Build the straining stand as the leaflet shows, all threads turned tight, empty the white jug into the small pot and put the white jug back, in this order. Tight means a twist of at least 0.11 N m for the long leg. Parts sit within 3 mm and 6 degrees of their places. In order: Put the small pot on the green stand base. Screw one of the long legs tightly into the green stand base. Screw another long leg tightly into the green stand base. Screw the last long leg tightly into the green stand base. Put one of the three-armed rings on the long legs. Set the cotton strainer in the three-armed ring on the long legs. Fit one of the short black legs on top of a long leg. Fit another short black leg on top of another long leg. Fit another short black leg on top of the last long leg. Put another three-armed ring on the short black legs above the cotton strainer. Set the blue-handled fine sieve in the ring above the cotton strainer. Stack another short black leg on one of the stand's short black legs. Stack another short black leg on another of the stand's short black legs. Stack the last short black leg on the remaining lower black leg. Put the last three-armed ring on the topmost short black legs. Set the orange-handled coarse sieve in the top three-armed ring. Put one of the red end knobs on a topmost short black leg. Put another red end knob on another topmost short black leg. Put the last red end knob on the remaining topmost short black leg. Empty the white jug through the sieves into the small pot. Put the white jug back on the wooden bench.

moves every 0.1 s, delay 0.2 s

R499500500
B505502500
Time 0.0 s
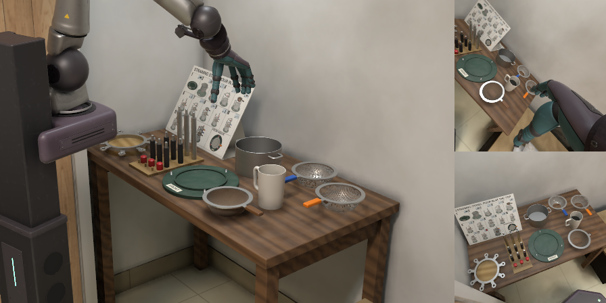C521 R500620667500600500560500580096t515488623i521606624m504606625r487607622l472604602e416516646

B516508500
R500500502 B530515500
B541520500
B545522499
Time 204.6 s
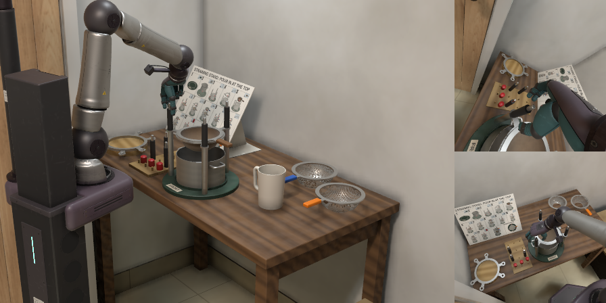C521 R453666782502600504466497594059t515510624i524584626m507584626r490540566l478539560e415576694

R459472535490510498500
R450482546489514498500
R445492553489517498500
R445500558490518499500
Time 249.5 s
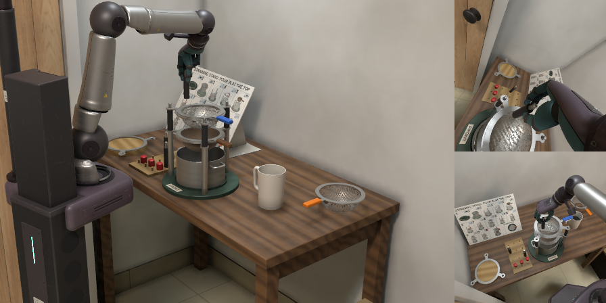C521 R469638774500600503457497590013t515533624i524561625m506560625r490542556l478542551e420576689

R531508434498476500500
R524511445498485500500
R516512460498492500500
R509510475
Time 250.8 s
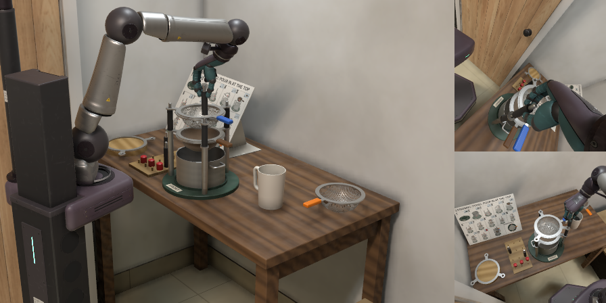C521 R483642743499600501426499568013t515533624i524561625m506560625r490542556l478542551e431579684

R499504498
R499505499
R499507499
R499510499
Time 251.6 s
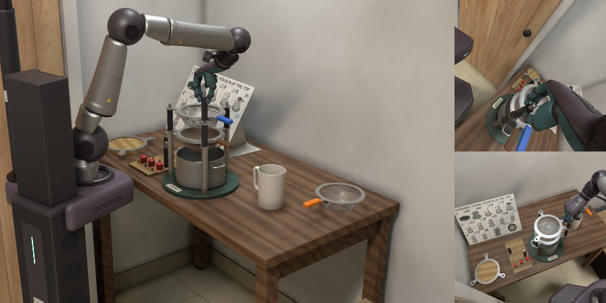C521 R484647743497600504426495568013t515533624i524561625m506560625r490542556l478542551e432579684

R500503499
hold
hold
R499500499
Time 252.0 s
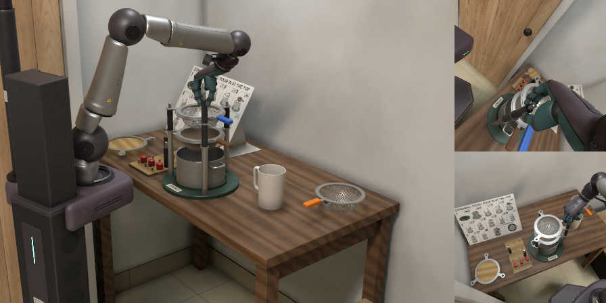C521 R484649743497600504426495568013t516533624i524561625m506560625r490543556l478542551e433580684

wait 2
Rt500504499i499498499m500499499
Rt500501500i500499500m500499500
Rt500498500i500502500m500502500
Rt500496500i500504500m500504500
hold
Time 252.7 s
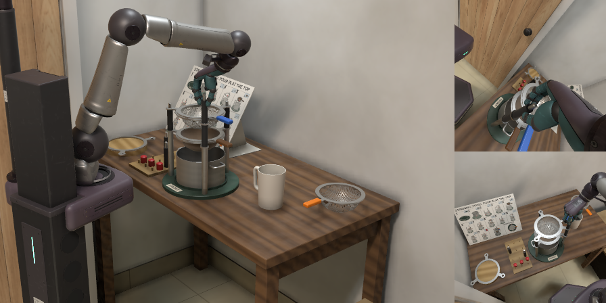C521 R484649743497600504426495568014t516532624i524562625m506561625r490543556l478542551e433580684

Ri500502500m500503500r500500501l500500501
Rm500502500r500500503l501498502
Rt500499500i500501500r500499504l501498505
Rr500500504l500499504
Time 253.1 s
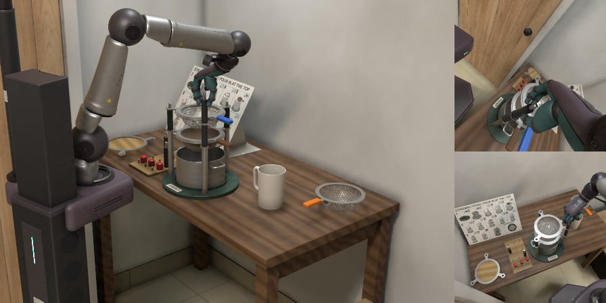C521 R484649743497600504426495568021t516529624i524565625m506565625r490543557l478541552e433580684

Rt499499500r500498505l500499502
Rr500498504l500500502
Rr500498503
Rr500500502l501500502
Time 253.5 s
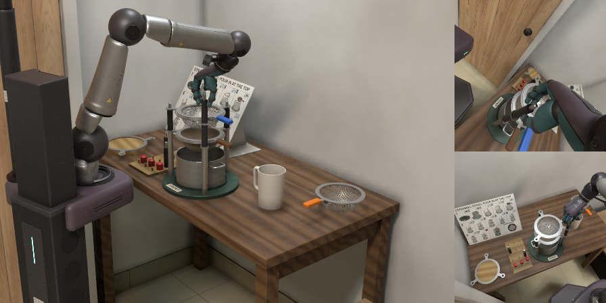C521 R484649743497600504426495568023t515528624i524566625m506566625r490541563l478539556e433580684

Rr500500502
R499498499l500500502
R499494499l500500502
R499489500
R497480503500501500500
R493473509500504500500
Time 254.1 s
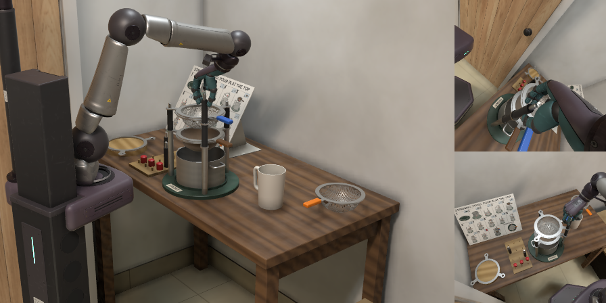C521 R483648743497600504426495568023t515528624i524566625m506566625r490540566l478539559e433580684

R486473521500508500500
R479480534499513500500
R472494547499517500500
R467508557500519499500
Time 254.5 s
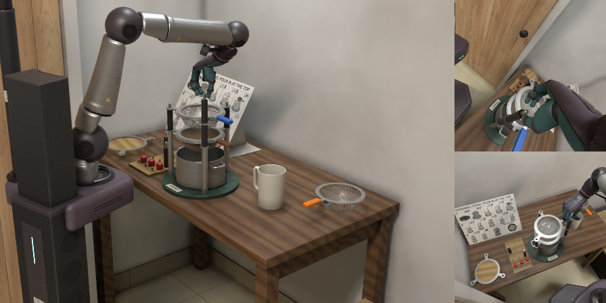C521 R482641746497600504429495570023t515528624i524566625m506566625r490540566l478539560e430579684

R466520562500520499500
R467526563500521499500
R469531563500522500500
R470534562500522500500
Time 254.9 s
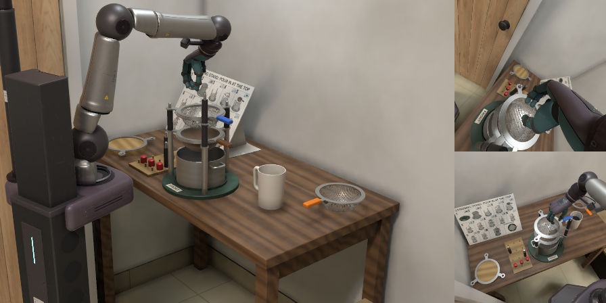C521 R472642764498600503445497583024t515527624i524566625m506566625r490540566l478539560e424577687

R470538562500522499500
R471540561500522499500
R473542560501522499500
R474544559501522499500
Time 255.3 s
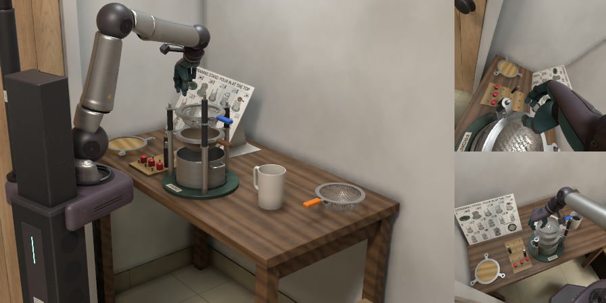C521 R462653786499600502468498595024t515527624i524566625m506566625r490540566l478539560e424577692

R475547557501522499500
R476549555500521499500
R478553552500521499500
R480556549500521499500
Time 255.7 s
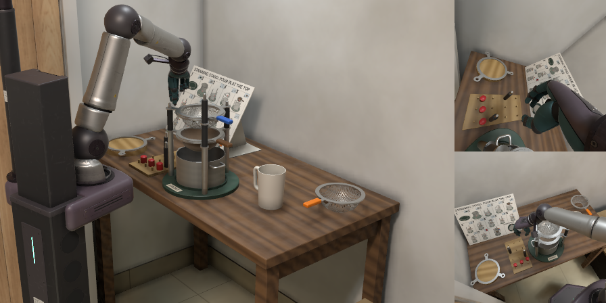C521 R454668806499600501493499600024t515527624i524566625m506566625r490540566l478539560e427581704

R483557542500521499500
R487555533500519499500
R492545521501514499500
R496533512501510499500
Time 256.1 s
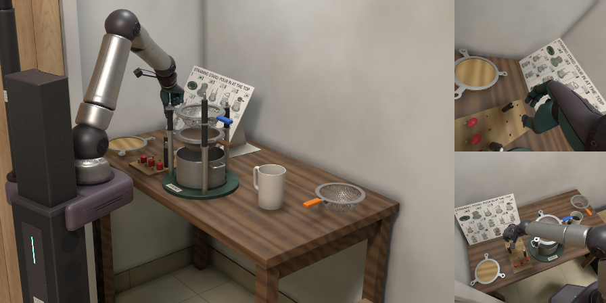C521 R447686823499600500518500598024t515527624i524566625m506566625r490540566l478539560e423587724

R499518505
hold
hold
hold
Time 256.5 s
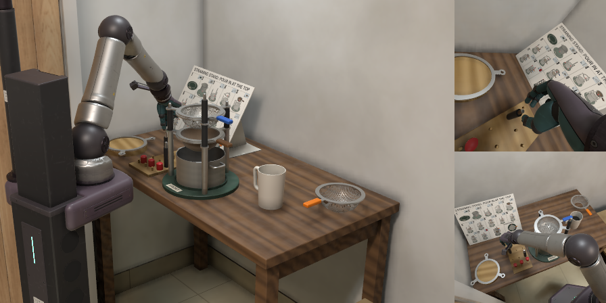C521 R445699829500600501531500595024t515527624i524566625m506566625r490540566l478539560e417593735

hold
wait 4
R500502498
R500506498499500500500
R500513497
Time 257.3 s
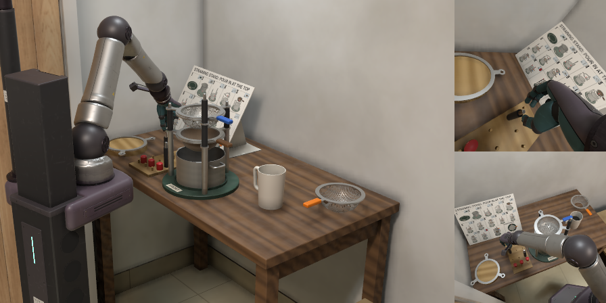C521 R445700829500600501531499595024t515527624i524566625m506566625r490540566l478539560e416594736

R500518498
R500523498
R500524498
R500520498
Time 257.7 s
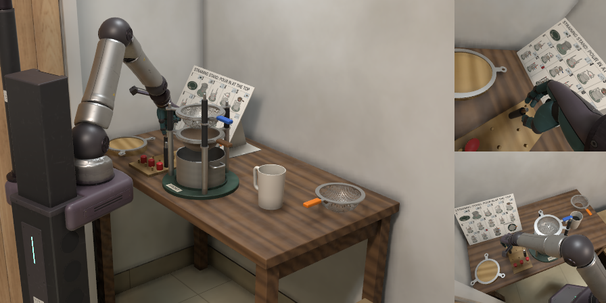C521 R445704829500600500531500595024t515527624i524566625m506566625r490540566l478539560e416595737

R500514499
R500507499
hold
hold
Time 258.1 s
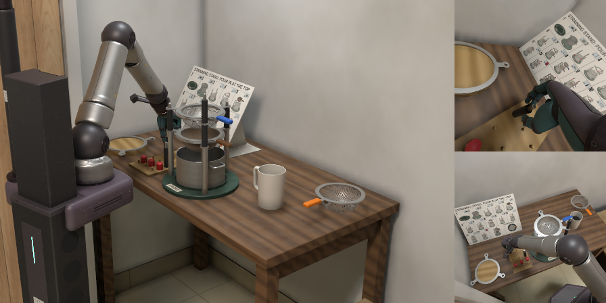C521 R445711829500600500531500595024t515527624i524566625m506566625r490540566l478539560e418598741

hold
R500499499500501501500t500504500i500496500m500496500
hold
Rt500504500i500496500m500496500
R500499499500500500500t500503500i500497500m500497500
Rt500501500i499500500m500499500
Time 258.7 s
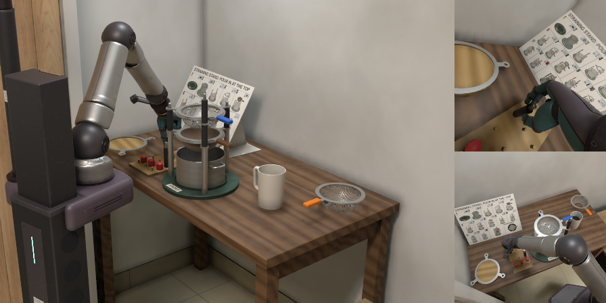C521 R445711829500600500532500595018t515530624i524563625m506563625r490540566l478539560e418599741

Rt501504498i499499499m500499499r500500497l500500498
R500498498l501500497
R500495498t500506499i500497500m500497499r500500497
R502486498r500500497l501501497
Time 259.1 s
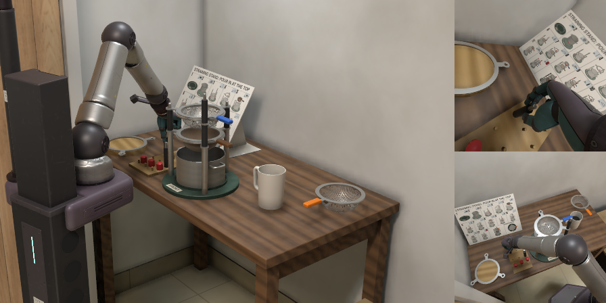C521 R445711829500600499532501595015t515532624i523562625m506562625r490540565l478539559e418599741

R504475496501500500500r500500497
R510462492502500499500i499497499m500496499r500500497l500500498
R518452486503500499500t500506499i499496499r500501498l500500498
R528445480503500499500r500501498
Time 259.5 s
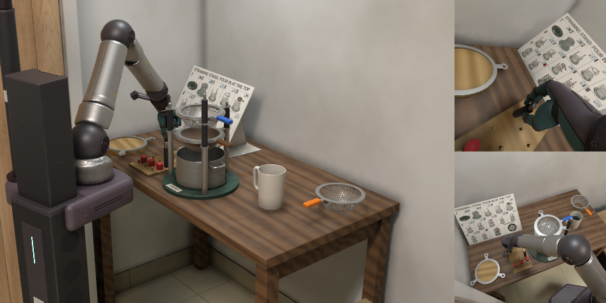C521 R446706828500600500532500595014t515532624i524561625m507561625r490540561l479540555e418597739

R537442473503500499500t500507498l500501498
R542443469503501499500r500501498
R545444466503503499500l500501499
R547445466502508500500
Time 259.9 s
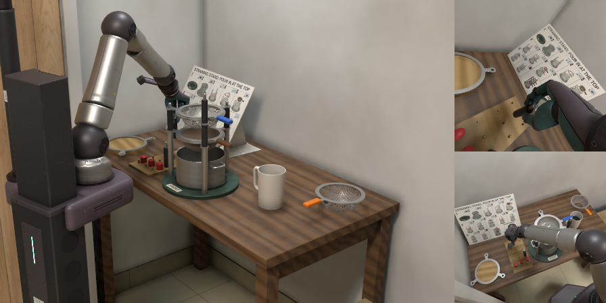C521 R455688822501600504532496595013t515532624i524561625m507561625r490541559l479540553e421589727

R548446465501514500500t500507498r499501499
R549447465500518500500m499496499l500500499
R548447465499518500500
R549447465498514501500t500508498r500501499
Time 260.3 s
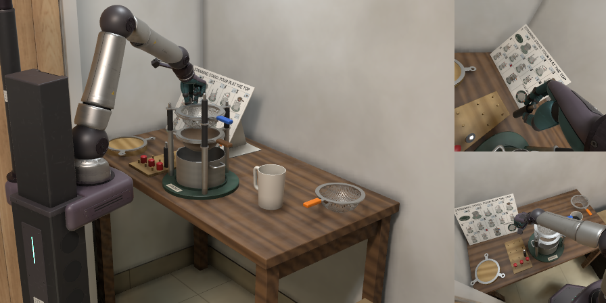C521 R471670811502600506542494591013t515532624i524561625m507561625r490542557l478541552e422582713

R550448465497508501500m500496498
R549451466497503502500
R547457467497501502500
R539467472497500502500
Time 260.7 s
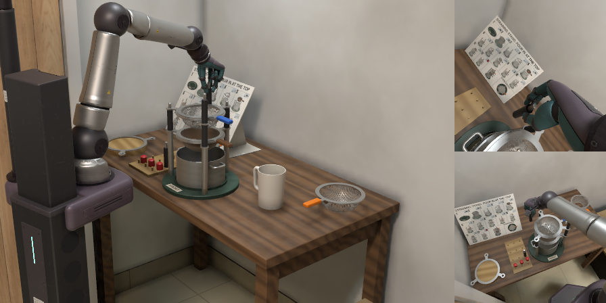C521 R487653799502600503555496583013t515533624i524561625m506560625r490543556l478541551e419579707

R530479478
R518489486
R509495492499500500500
hold
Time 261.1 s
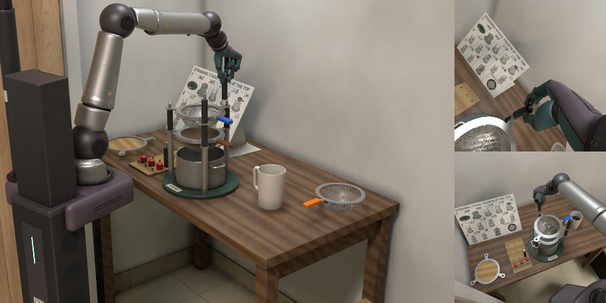C521 R500642790500600500555500583013t515533624i524561625m506560625r490543556l478541551e423580705

hold
hold
R500501499502500501500
R499503499503500501500
R499505499
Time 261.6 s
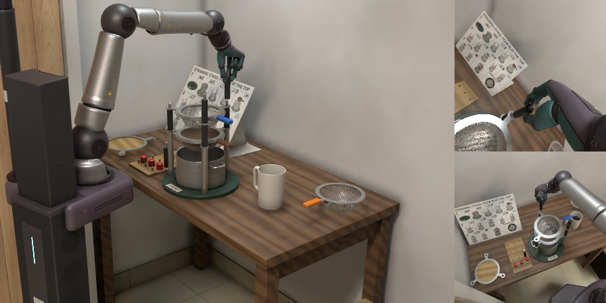C521 R502642789500600500555500583013t515533624i524561625m506560625r490543556l478541551e424580705

R499505499
R500507499
R500510499
R500511499
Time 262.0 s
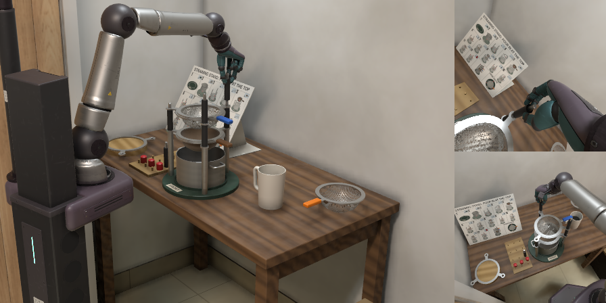C521 R501643789499600502555499583013t515533624i524561625m506560625r490543556l478541551e425580704

R499511499
R499508499t499507498l500501500
R500505499
hold
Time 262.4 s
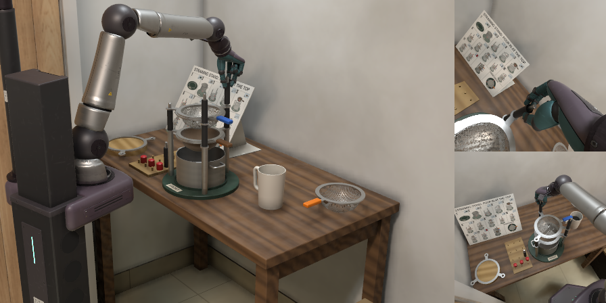C521 R501647789499600502555499583013t515533624i524561625m506560625r490543556l478541551e425580704

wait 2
Rt500504499i500498499m500498499
Rt500501500i500500501m500499500
Rt500498500i500502500m500502500
Rt500496500i500504500m500504500
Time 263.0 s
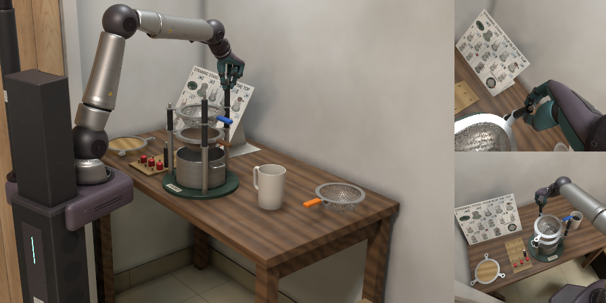C521 R501648789499600502555499583014t514532624i524561626m506561625r490543556l478542551e425580704

Rt500496500i500504500m500504500
Ri500504500m500503500r500499501l500499501
Ri500502500m500502500r500500503l500500503
Rr500498506l500499504
Rt501500500r500499503l501498506
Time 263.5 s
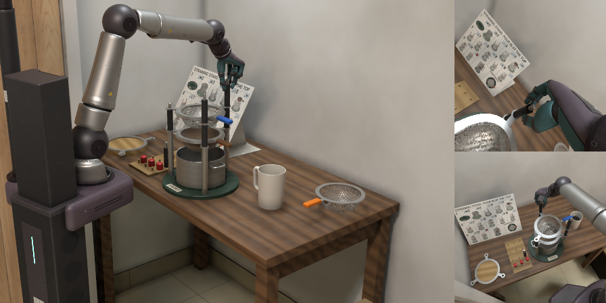C521 R502648789499600502555499583022t514528624i524566626m506565625r490543557l478542551e425580705

Rr500497504l501498503
Rr500498503l501500502
Rr500500504l501500502
Rr500500502
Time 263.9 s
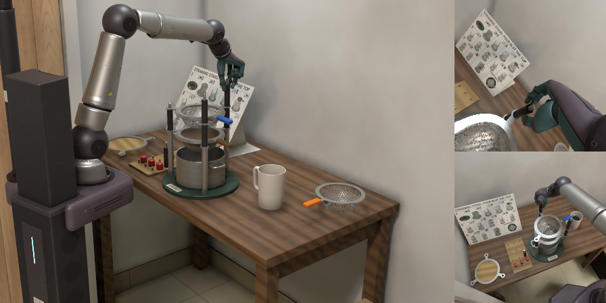C521 R501648789499600502555499583024t515528624i524566626m506566625r490541562l478540557e425580704

Rr500501502
Rl500499501
R499495499
R499489499500499500500
R496481501500495500500
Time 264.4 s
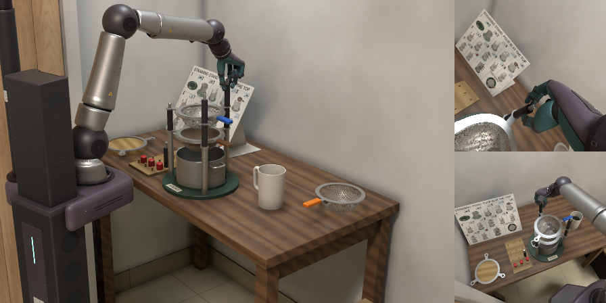C521 R501648789499600502555499583024t515528624i524566626m506566625r490540566l479539559e425580704

R491477504500488500500
R481484509500475500500
R470496514499462500500
R460512517499450500500e522509506
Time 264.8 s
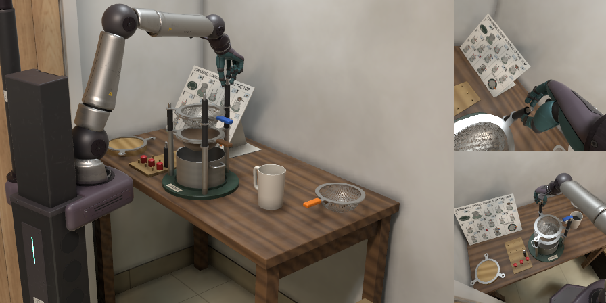C521 R500643790499600502551499586024t515528624i524566626m506566625r490540566l478539560e425580704

R454523518499443500500
R450531516500439501500
R449534514500438501500
R448536511500438501500
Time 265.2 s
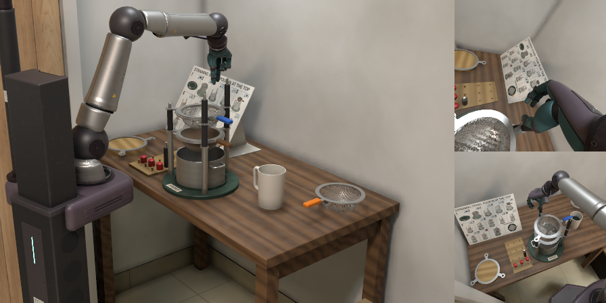C521 R489645795499600499502501600024t515528624i524566626m506566625r490540566l478539560e431582705

R448537509500438500500
R449539507501438500500
R452542505501438500500
R455545502500438501500
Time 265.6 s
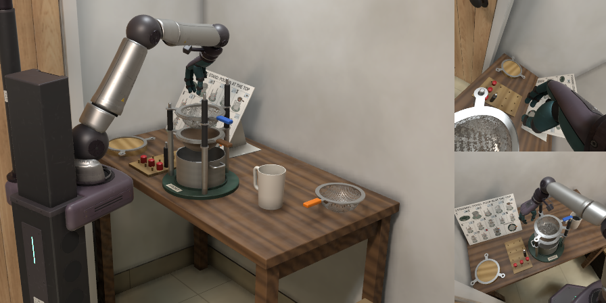C521 R471657800500600498435501576024t515528624i524566626m506566625r490540566l479539560e442589712

R460548500500438501500
R466552499500438501500
R472555499500439501500
R479556498500442501500
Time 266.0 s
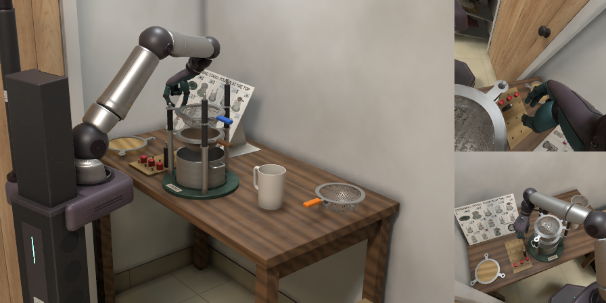C521 R456672802501600499401501514024t515528624i524566626m506566625r490540566l479539560e448600724

R486554498500447501500
R492544498500458500500
R495531499500470500500
R498517498500483500500
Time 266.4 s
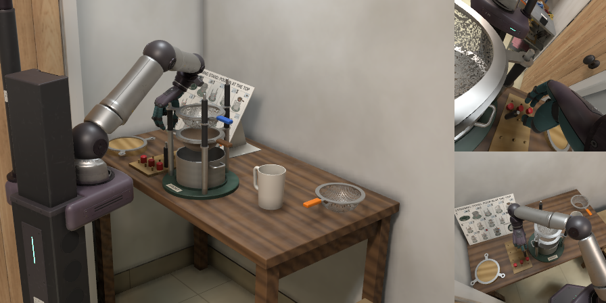C521 R448691801500600500415500448024t515528624i524566626m506566625r490540566l479539560e449613738

hold
hold
R500500499
hold
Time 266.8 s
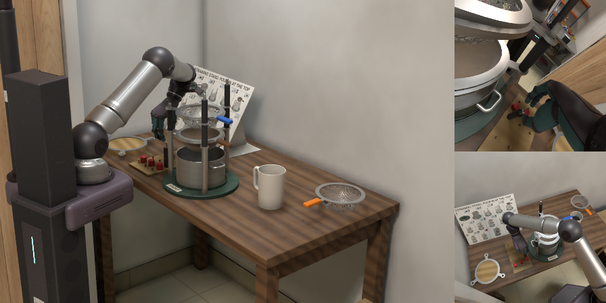C521 R447699801500600500432500427024t515528624i524566626m506566625r490540566l479539560e447618743

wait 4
R500502499
R500505499
R500513499
R500519499e499507506
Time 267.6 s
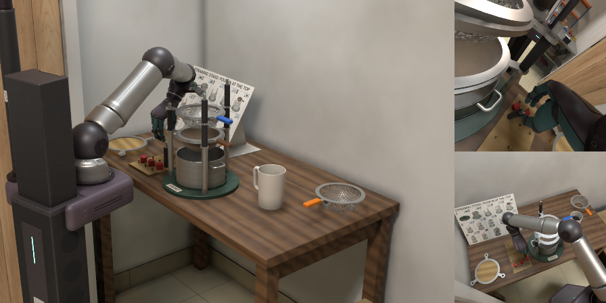C521 R447700802500600500432500427024t515528624i524566626m506566625r490540566l479539560e447618743

R500523499
R500524499
R500520498
R500514498
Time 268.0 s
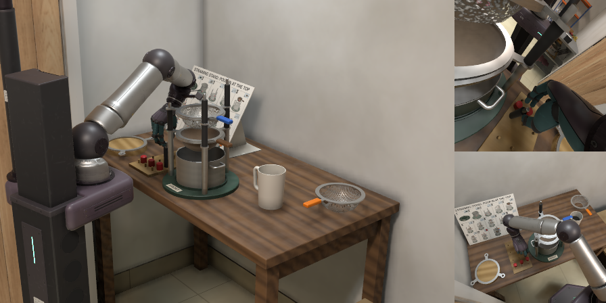C521 R447705802500600500432500427024t515528624i524566626m506566625r490540566l479539560e447620745

hold
hold
hold
hold
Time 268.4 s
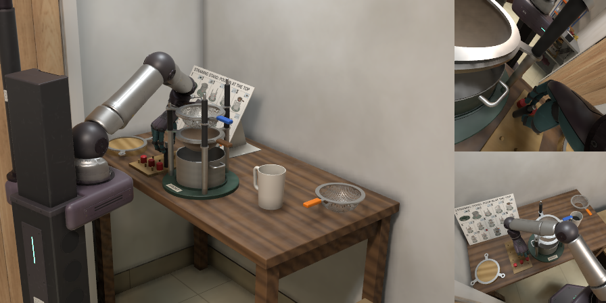C521 R447711801500600500432500427024t515528624i524566626m506566625r490540566l479539560e448623746

Rt500505500i500494500m500495500
hold
Rt500505500i500495500m500495500
Rt500503499i500497499m500498499r500500499l500500499
Rt501507498i499496499m500497499r500500497l501501498
